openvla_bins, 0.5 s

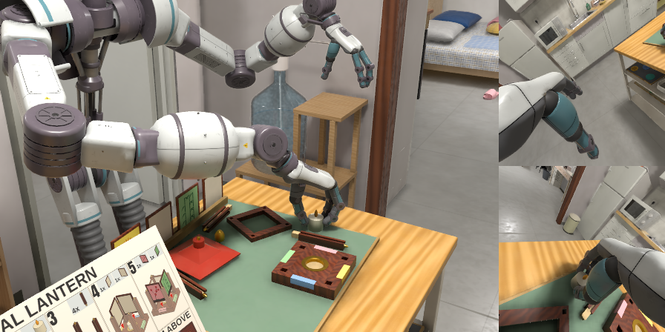R 161 126 1392, 7 90 42, 99 -12 10, 30, tips 22 33 153, 34 84 154, 9 83 155. L 303 -280 1814, 1 91 41, -80 -24 55, 119, tips 21 14 152, 34 -129 154, 9 -130 154. Base. Camera 734, -1 -91 -41

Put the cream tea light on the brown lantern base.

127 117 114 128 138 133 32 128 128 128 128 128 128 127 127 128 128 128 128 128 128 128 255 128 128 128 128 128 128 128 128 128 128 128 128
